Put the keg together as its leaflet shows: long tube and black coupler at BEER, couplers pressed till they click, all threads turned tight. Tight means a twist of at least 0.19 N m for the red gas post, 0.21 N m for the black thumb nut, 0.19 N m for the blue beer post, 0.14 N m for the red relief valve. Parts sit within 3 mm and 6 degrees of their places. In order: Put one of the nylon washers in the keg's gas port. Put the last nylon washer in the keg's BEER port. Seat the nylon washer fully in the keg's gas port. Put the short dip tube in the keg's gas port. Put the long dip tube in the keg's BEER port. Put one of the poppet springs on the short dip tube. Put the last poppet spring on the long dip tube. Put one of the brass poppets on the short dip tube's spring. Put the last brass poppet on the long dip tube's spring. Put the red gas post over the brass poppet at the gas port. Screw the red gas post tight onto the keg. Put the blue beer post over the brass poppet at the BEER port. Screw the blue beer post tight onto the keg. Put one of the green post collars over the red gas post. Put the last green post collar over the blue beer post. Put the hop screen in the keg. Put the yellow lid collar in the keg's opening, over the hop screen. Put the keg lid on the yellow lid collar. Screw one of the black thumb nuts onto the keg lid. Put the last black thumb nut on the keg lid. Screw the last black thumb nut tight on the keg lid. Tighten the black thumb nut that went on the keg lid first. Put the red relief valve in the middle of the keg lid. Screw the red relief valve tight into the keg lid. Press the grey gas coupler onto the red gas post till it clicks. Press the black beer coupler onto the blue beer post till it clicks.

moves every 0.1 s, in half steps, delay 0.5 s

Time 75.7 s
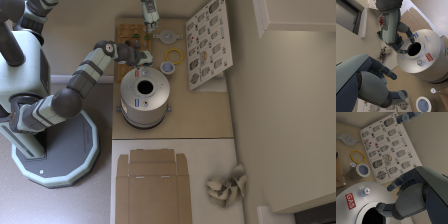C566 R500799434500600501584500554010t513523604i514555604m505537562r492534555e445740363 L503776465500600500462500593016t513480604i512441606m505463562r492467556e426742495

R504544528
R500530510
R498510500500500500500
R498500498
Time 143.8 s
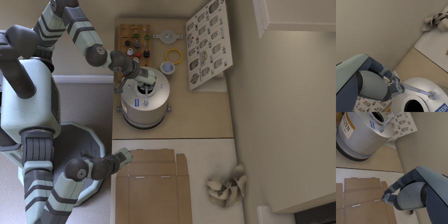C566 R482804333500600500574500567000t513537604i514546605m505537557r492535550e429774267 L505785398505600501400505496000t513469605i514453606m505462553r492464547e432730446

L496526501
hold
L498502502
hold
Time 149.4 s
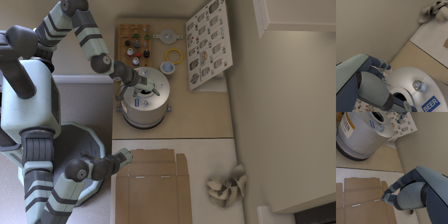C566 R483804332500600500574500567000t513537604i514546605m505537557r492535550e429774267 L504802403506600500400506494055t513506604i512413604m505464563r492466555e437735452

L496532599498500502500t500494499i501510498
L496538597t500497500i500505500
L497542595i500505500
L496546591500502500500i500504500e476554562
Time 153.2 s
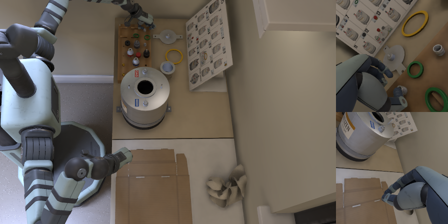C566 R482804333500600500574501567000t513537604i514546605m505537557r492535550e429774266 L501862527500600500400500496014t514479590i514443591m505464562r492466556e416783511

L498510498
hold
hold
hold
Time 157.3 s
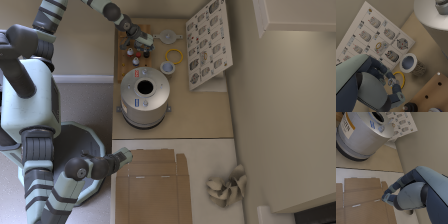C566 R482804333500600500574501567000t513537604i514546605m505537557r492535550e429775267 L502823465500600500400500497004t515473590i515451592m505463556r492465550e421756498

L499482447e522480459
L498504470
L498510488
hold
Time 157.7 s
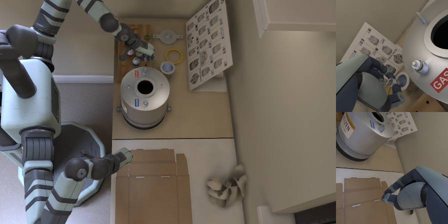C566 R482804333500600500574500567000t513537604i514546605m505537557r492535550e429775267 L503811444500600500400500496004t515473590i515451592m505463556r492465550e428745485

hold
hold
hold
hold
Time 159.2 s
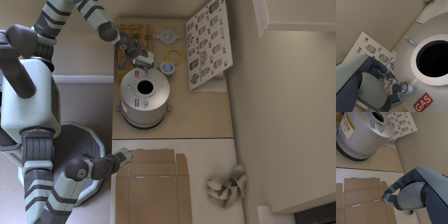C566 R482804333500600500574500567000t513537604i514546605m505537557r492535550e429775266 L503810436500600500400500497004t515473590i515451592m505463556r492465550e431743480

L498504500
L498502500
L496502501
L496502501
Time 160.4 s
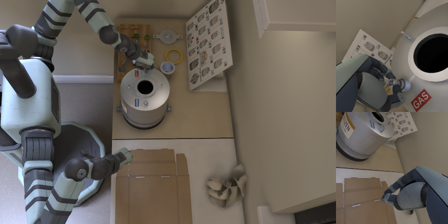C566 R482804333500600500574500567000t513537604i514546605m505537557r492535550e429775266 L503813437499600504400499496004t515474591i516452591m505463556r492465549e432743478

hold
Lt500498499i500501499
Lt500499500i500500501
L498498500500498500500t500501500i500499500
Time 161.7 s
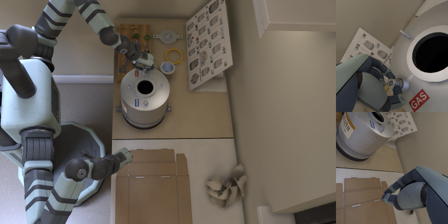C566 R483804333500600500574500567000t513537604i514546605m505537557r492535550e429775266 L503813437498600504400498494009t514477591i516449592m505463556r492465549e432742478

L496556580498530500500
L497560582498534500500r500500501
L495560583498536500500e464574565
L496558580498538498500
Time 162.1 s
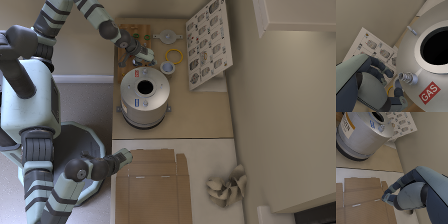C566 R482804332500600500574500567000t513537604i514546605m505537557r492535550e429775266 L503813443499600503400499498014t514480591i515443591m505463560r492466554e429743482

L496558578498538498500
L498556578498538498500
L498558580498538500500
L499558582500536500500
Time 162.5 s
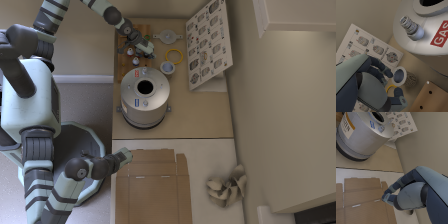C566 R482804333500600500574500567000t513537604i514546605m505537557r492535550e429775266 L502826461499600503402498521014t514479591i514442591m505464562r492466555e422756497

L497560582500536498500
L497562582498534498500
L497560576498528500500
L499554564500522500500
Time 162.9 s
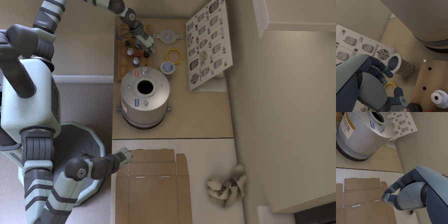C566 R482804333500600500574500567000t513537604i514546605m505537557r492535550e429775267 L501840481499600501414499550014t514479591i514442591m505464562r492466555e416771507

L498546541500514498500
L498538519
L497520507
L498504500
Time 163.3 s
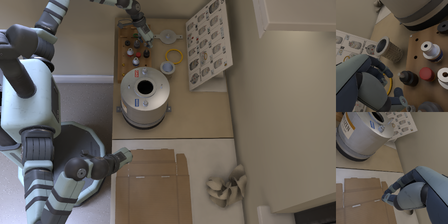C566 R482804333500600500574500567000t513537604i514546605m505537557r492535550e429775267 L501853497500600500427500568014t514479591i514442591m505464562r492466555e420775507

hold
hold
hold
hold
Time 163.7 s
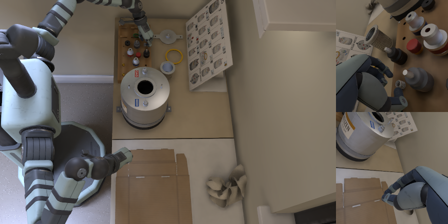C566 R482804333500600500574501567000t513537604i514546605m505537557r492535550e429775267 L500862505500600500433500574014t514479591i514442591m505464562r492466555e426781506

hold
hold
L499498496
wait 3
L498506498
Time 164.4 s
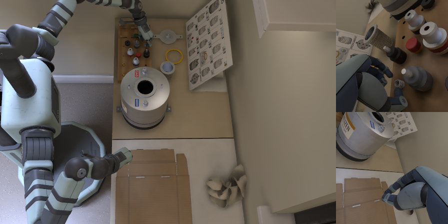C566 R482804333500600500574501567000t513537604i514546605m505537557r492535550e429775267 L500862505500600500433500574014t514479591i514442591m505464562r492466555e426781506

L500512498500500502500
L502516498
L502516498
L500512498
L498506500
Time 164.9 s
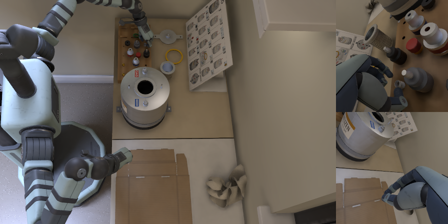C566 R482804333500600500574501567000t513537604i514546605m505537557r492535550e429775267 L501863505500600500433500574014t514479591i514442591m505464562r492466555e426782506

L498502500
hold
hold
hold
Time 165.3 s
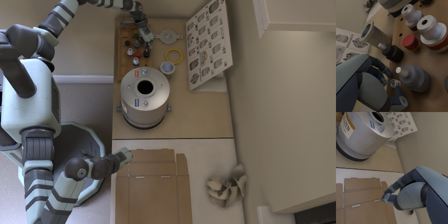C566 R483804333500600500574501567000t513537604i514546605m505537557r492535550e429775267 L501867505499600500433499574014t514479591i514442591m505464562r492466555e428783505

Lt500496499i500503500
Lt500495499i500505500
L498498498500502500500t500495500
Li500505500
L498498500500502500500i500505500
Lt500498500i501505500
L498500498500502500500t500499500i500503500
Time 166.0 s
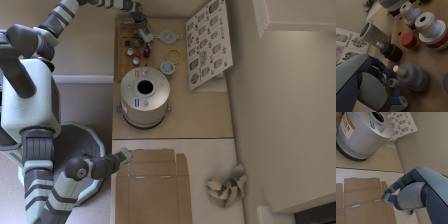C566 R482804333500600500574500567000t513537604i514546605m505537557r492535550e429775267 L501867505499600500433500574012t514478591i514444591m505464562r492466555e428784505

L498500498500504500500t500500499i500501499r500500499
Lt500499498i500501498m500500498r500500498
Lt501497498i501503498m500500497r500500497
hold
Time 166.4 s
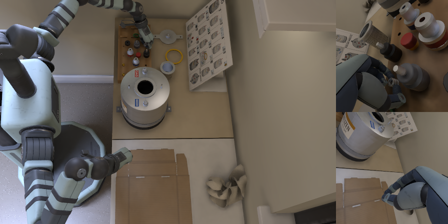C566 R482804333500600500574500567000t513537604i514546605m505537557r492535550e429775267 L501867505499600500434500575005t514474591i515449592m505464562r492466555e428784505

Li500503500m500500497r500500498
Lr500499498
Lm500500498
L498496498
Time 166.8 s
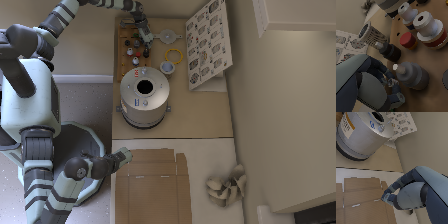C566 R482804333500600500574500567000t513537604i514546605m505537557r492535550e429775267 L501867505499600500435499576005t514474590i515450591m505464562r492466555e429784505

L498486498
L498472498
L499460494
L497450486
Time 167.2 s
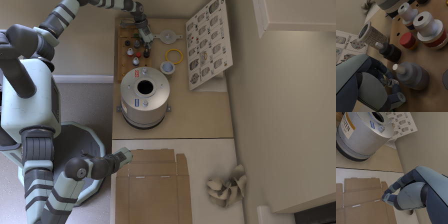C566 R482804333500600500574501567000t513537604i514546605m505537557r492535550e429775267 L501867505499600500435500576004t515474590i515451592m506463558r492466552e429784505

L497440474502502500500
L498432462e482470502
L498426449e482468500
L497422437500498500500
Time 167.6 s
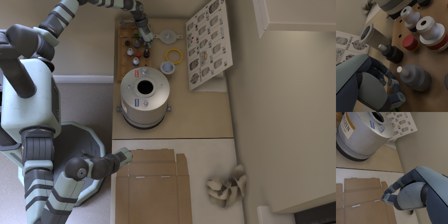C566 R482804333500600500574501567000t513537604i514546605m505537557r492535550e429775267 L501863505499600500435500576004t515474590i515451592m506463557r492465551e428781505

L498420429
L499420425
L501420424
L500420422
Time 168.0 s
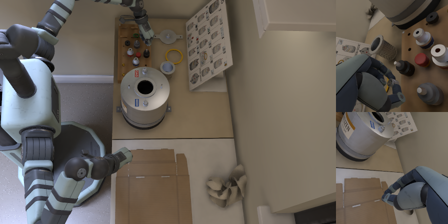C566 R482804333500600500574501567000t513537604i514546605m505537557r492535550e429775267 L501852499500600501436499577004t515474590i515451592m506463557r492465551e424775505

L498422423500498500500
L498426421
L499430416t500498500
L498434413e519468472
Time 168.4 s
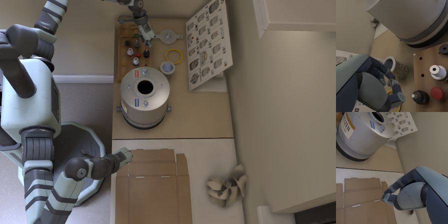C566 R482804333500600500574501567000t513537604i514546605m505537557r492535550e429775267 L502833482500600500435500576004t515474590i515451592m506463557r492465551e420765503

L499444406500498500500e522470469
L500454402e527470462
L499464398e530472457
L499472396500500500500e533474454
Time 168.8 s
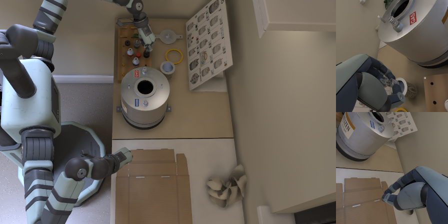C566 R482804333500600500574501567000t513537604i514546605m505537557r492535550e429775267 L502818467500600500434500575004t515474590i515451592m506463557r492465551e420758500

L499484394e539478451
L500492392500498500500e542482446
L500500392
L500508394
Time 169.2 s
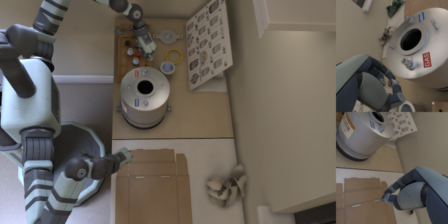C566 R482804333500600500574501567000t513537604i514546605m505537557r492535550e429775267 L503804444500600500434500575004t515474591i515451592m506463557r492465551e425750491

L501518404
L499528418
L498534451
L498536480
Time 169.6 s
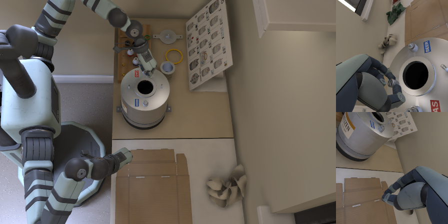C566 R482804333500600500574500567000t513537604i514546605m505537557r492535550e429775267 L503801423500600500433500574004t515474591i515451592m506463557r492465551e432746483

L497522496
hold
hold
hold
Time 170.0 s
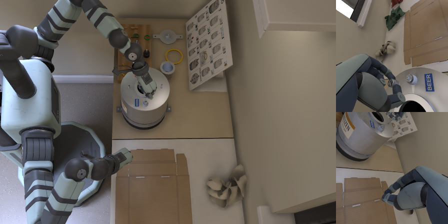C566 R483804332500600500574500567000t513537604i514546605m505537557r492535550e429775267 L504806400500600500433499574004t515474591i515451592m506463557r492465551e442745468

hold
hold
hold
hold
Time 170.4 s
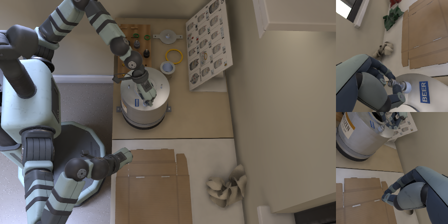C566 R482804333500600500574500567000t513537604i514546605m505537557r492535550e429775267 L504810398500600500433500574004t515474591i515451592m506463557r492465551e443746468

hold
L497500505
hold
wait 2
L498500500
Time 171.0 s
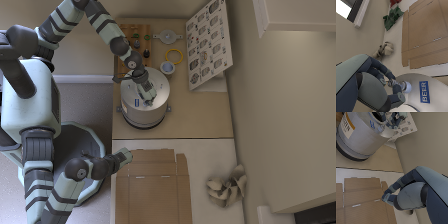C566 R482804333500600500574500567000t513537604i514546605m505537557r492535550e429775267 L504810398500600500433500574004t515474591i515451592m506463557r492465551e443746468

L500502500498500498500
L502504500
L502506502496500499500
L502506500
L500504500
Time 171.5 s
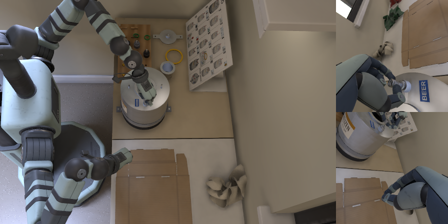C566 R482804333500600500574500567000t513537604i514546605m505537557r492535550e429775267 L504810399500600500433500574004t515474591i515451592m506463557r492465551e443746468

L498504500
hold
L496502503
L496502503
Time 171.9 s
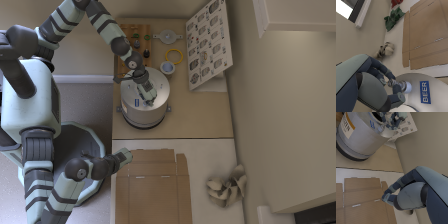C566 R483804333500600500574500567000t513537604i514546605m505537557r492535550e429775267 L505812398501600498433502574004t515474591i515451592m506463557r492465551e444747469

L498502502
L498502500
L498504500
L496506501
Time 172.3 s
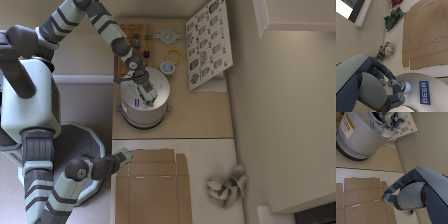C566 R482804332500600500574500567000t513537604i514546605m505537557r492535550e429775267 L505812398501600498433502574004t515474591i515451592m506463557r492465551e444747469

L496504503
Lt500497499i501504498
hold
hold
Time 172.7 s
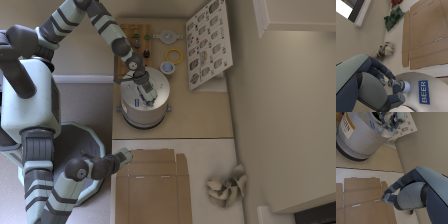C566 R482804332500600500574500567000t513537604i514546605m505537557r492535550e429775267 L505813398501600498433502574004t515474591i515451592m506463557r492465551e444748469

L498500500500498498500t500499499i500502499
Lt501500500i499500500
L498498502500498500500t500501500i500499500
L498498502i500498500
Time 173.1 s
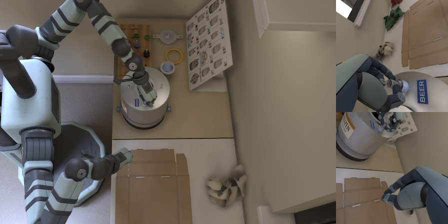C566 R482804333500600500574500567000t513537604i514546605m505537557r492535550e429775267 L505814398501600498433502574004t515474591i515452592m506463557r492465551e444748469

L498500502500498500500t500501500
L496496503t500502500i500498500
L496484501500498500500t499505500i499495500
L495470505t499505500i499492500m500500503r500500502
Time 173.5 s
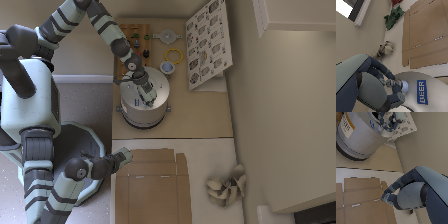C566 R482804332500600500574500567000t513537604i514546605m505537557r492535550e429775267 L505814398501600498432502573005t515475591i515451592m506463557r492465551e444748469

L489468525t499503500m500500504r500501503e486496519
L481474547t499500500m500500504r500501504
L472486571t500499500
L463494587m500500502
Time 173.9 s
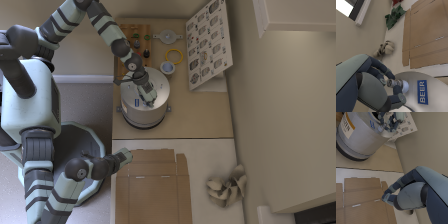C566 R483804333500600500574500567000t513537604i514546605m505537557r492535550e429775267 L505813398501600498431502572009t515477591i515449592m506463557r492465551e444747469

L461498596
L459498598502502500500
L458502601
L459506600
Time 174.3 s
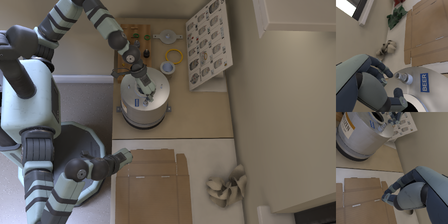C566 R483804332500600500574500567000t513537604i514546605m505537557r492535550e429775267 L503808405501600498431502572014t514480591i514442592m506464561r492466554e440746473

L461514598e441542559
L461524596e444550555
L462540592e447554548
L466554585502502502500e453556540
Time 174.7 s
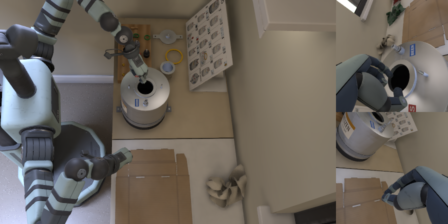C566 R482804333500600500574500567000t513537604i514546605m505537557r492535550e429775266 L494808426501600498432502573014t514479591i514442592m506464562r492466555e428749489

L472566573
L476578562
L478588552
L482594542
